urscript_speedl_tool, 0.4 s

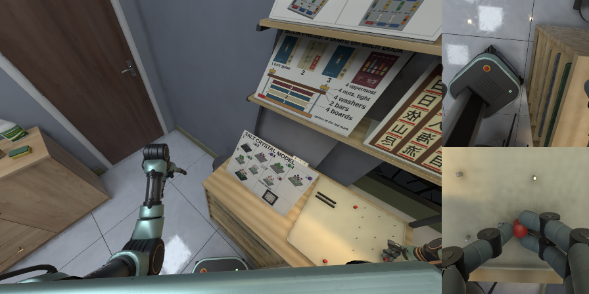R 730 812 47, 0 100 0, 61 0 80, 4, tips 0 -10 145, 12 11 147, -12 11 146. L -233 654 335, 0 100 0, 65 0 76, 126, tips 0 75 145, 12 -74 147, -12 -74 147. Base. Camera 1619, 0 76 66, 100 0 0

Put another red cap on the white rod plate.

speedl(in_tool([0.047, 0.018, -0.086, 0.00, 0.00, 0.00]), a=5) # right
rq_move(255) # right
set_thumb([0.000, 0.000, 0.000]) # right
set_index([0.000, 0.000, 0.000]) # right
set_middle([0.000, 0.000, 0.000]) # right
speedl(in_tool([0.000, 0.000, 0.000, 0.00, 0.00, 0.00]), a=5) # left
rq_move(0) # left
set_thumb([0.000, 0.000, 0.000]) # left
set_index([0.000, 0.000, 0.000]) # left
set_middle([0.000, 0.000, 0.000]) # left
set_base([0.000, 0.000, 0.000])
